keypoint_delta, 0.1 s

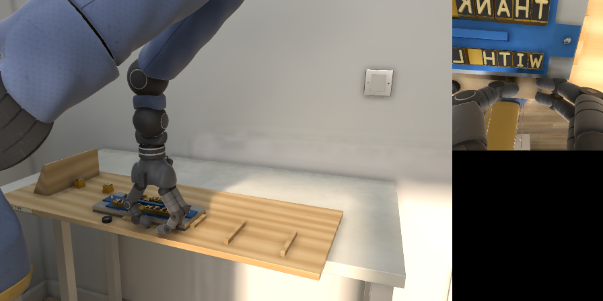R -165 426 873, 1 100 0, 92 -1 -40, 28, tips 0 -26 159, 15 24 160, -15 24 160. Base. Camera 447, 0 26 97, 100 -1 0

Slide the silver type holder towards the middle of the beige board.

R507500508496500502505500499t500501500i500501500m500500500 B500500500
